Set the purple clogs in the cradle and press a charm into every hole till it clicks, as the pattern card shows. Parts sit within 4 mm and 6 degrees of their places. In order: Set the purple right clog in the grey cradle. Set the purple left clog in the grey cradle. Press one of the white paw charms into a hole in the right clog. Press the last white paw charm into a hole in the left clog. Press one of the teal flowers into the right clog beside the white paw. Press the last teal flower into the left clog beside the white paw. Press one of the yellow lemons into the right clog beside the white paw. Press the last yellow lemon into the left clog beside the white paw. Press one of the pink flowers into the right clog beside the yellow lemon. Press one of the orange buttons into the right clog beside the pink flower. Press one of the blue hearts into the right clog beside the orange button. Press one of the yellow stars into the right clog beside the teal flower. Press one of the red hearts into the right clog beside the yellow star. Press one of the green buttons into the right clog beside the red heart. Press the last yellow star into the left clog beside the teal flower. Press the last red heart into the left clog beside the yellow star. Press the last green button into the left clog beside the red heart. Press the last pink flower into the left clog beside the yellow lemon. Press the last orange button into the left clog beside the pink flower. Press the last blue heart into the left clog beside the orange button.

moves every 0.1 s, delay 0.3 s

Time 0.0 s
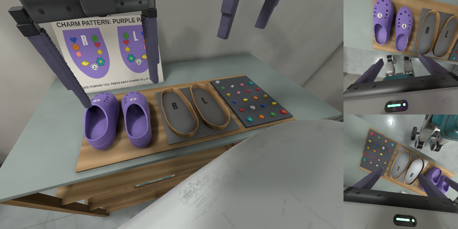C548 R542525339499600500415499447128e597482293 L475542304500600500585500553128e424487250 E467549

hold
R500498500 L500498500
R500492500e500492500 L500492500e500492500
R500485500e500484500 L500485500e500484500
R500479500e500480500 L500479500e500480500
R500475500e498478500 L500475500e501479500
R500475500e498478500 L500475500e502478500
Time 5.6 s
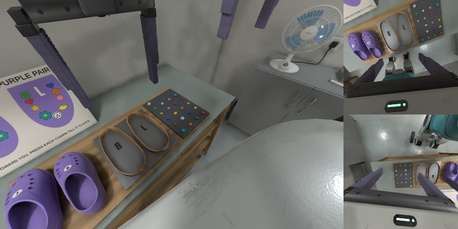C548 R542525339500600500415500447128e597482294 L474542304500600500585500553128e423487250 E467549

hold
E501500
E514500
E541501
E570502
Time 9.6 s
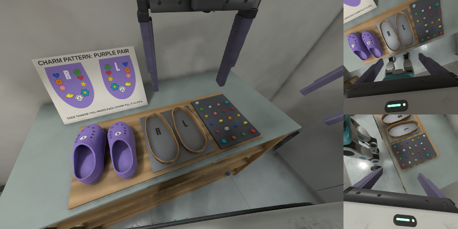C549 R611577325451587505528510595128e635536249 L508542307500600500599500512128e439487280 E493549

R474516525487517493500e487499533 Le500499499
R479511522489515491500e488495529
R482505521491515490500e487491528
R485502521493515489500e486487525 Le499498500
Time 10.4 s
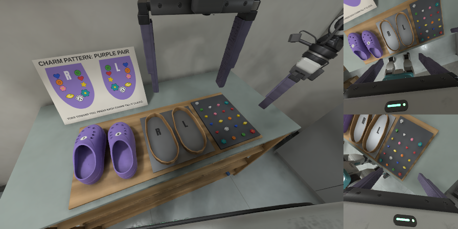C549 R593588344468595494571528565128e626535273 L508542307500600500599500512128e439487280 E493549

R501491514500512489500e488483511
R503490512501510491500e490485509
R504490510502509492500e492488507
R504491508502508493500e494489503
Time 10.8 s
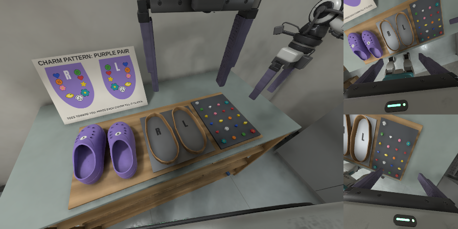C549 R591585352486599496587514548128e620526281 L508542307500600500599500512128e439487280 E493549

R502493507502506495500e494490504
R502495505501504496500
R501497502
hold
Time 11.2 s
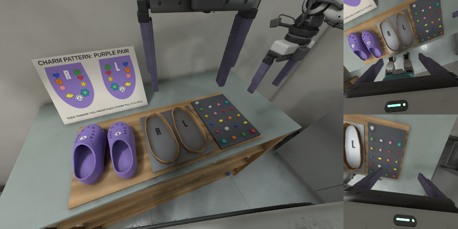C549 R593580357498600499594502535128e615519285 L508542307500600500599500512128e439487280 E493549

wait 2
L499501500
L493505501500499500500
L484511501500498500500
L472519502500496500500
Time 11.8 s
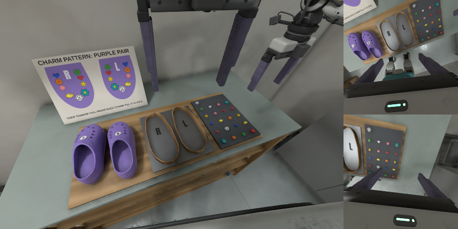C549 R593579357500600500594500533128e614519285 L508541307500600500599500511128e439487280 E493549

L463526503500495500500
L459530503500494500500
L458532502499494500500
L458532503499494500500
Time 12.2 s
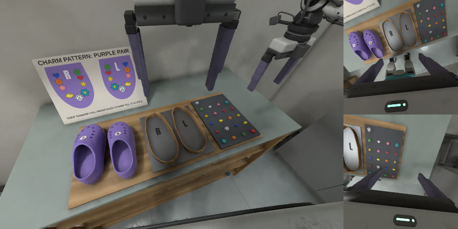C549 R593579357500600500594500533128e614519285 L501546308500600500599500515128e431488281 E493549

L459532503500494500500e463514493
L460533503500494500500e466513491
L460534502500495501500
L460534503500495501500
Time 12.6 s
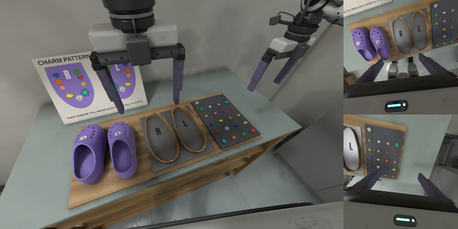C549 R593579357500600500594500534128e614519285 L483560309500600500597500524128e413495280 E493549

L461535503500494500500
L463535503500494500500
L466535502500495501500
L475530501500496501500e486513493
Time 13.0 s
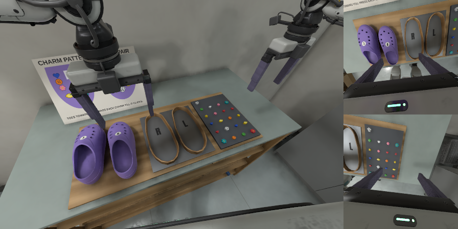C549 R593579357500600500594500533128e614519285 L463578311500600500594500533128e394505275 E493549

L485524501500497500500e492508496
L493514501500498500500
L497506500
hold
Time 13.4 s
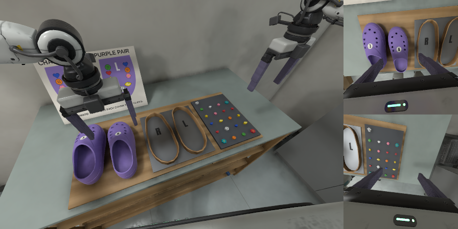C549 R593579357500600500594500534128e615519285 L451591312500600500592500539128e388510272 E493549

L501500500
hold
hold
L500500500
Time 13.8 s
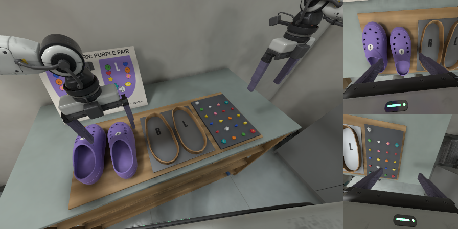C549 R593580357500600500594500533128e614519285 L448595312500600500591500541128e387512272 E493549

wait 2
L501506500500502500484
L502514501500505500500
L502524501500505500500
L501531501500504500500
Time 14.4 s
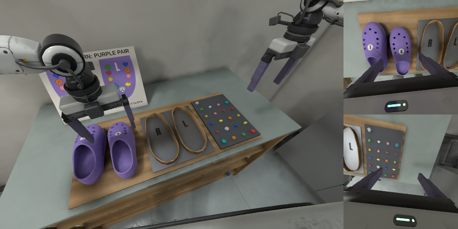C549 R593580357500600500594500533128e614519285 L449596312500600500592500540128e387512272 E493549

L501532500
L500529500
L500524500
L500520500
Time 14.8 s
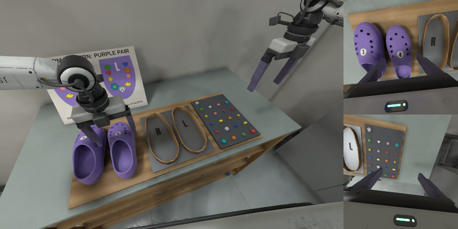C549 R593580357500600500594500534128e614519285 L449607312500600500594500534112e388517274 E493549

L500515500e504504504
L500510500
L500505500
hold
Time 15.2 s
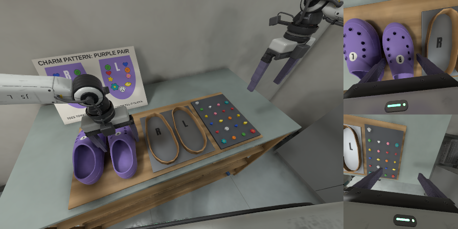C549 R593580357500600500594500534128e614519285 L449618312500600500594500534112e389522277 E493549

hold
L500500500500500500460
L500500500500500500460
L500500500500500500460
L500499500500500500460
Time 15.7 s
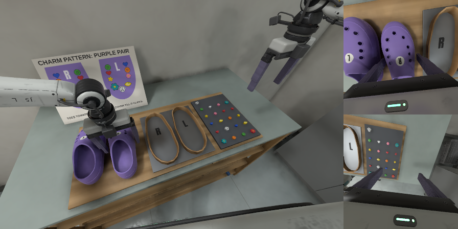C549 R593579357500600500594500533128e614519285 L449619312500600500594500534112e389523277 E493549

L500500500500500500490
L500500500500500500490
L500500500500500500490
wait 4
L500491500
L501483501
L509477503500498500500
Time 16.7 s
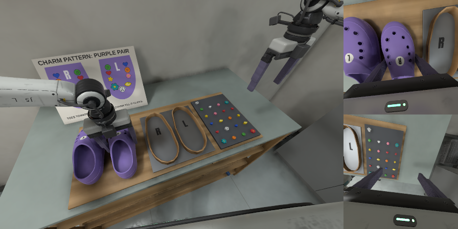C549 R593579357500600500594500534128e614519285 L449619312500600500594500534093e389523277 E493549

L516475505500494500500
L516480506500482500500
L513488505500470500500
L511493504500464500500e511492506
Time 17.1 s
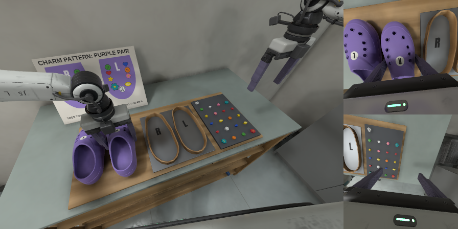C549 R593579357500600500594500534128e615519285 L451613313500600500593500535093e390520277 E493549

L511493504500463500500e511490505
L512493504500463500500e511492505
L512494504500464500500e511493505
L512495504500464499500e511493505
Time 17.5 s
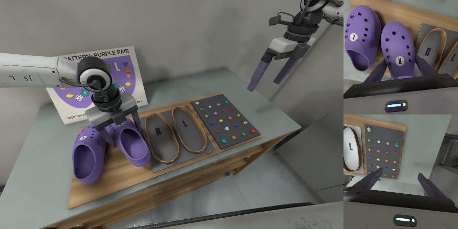C549 R593579357500600500594500533128e614519285 L458606315500600500567500574093e396515281 E493549

L512495504500463499500e511494505
L512495504500463500500e512493505
L512495504500463500500e513491504
L512496504500463500500
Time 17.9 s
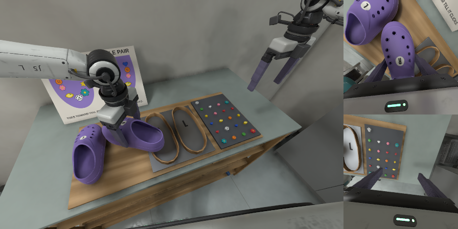C549 R593579357500600500594500534128e614519285 L462604316500600500523500597093e400512282 E493549

L512496504500463500500
L513496504500463500500
L513496505500463500500
L512498505500463500500
